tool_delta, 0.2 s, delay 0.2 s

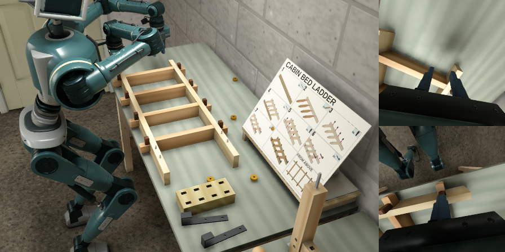R -324 878 1571, 0 100 1, -33 -1 94, 0. L -146 850 1705, 0 100 0, 82 0 57, 39. Base. Camera 964, 0 60 80, 100 0 0

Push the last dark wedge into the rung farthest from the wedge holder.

R499499497501500500531 L501501501500500500500
